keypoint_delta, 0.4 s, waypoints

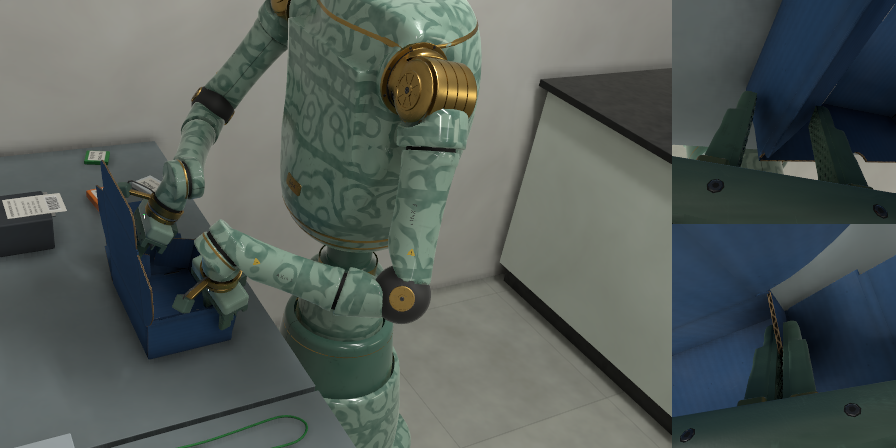R -300 896 1237, -48 86 -16, -34 -1 94, 2. L -107 878 1090, -6 92 38, -62 -33 71, 43. Base. Camera 945, 6 52 85, 99 -12 0

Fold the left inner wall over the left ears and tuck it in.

R497504499504504508507503499 L478505510547514485534495481 B500500500
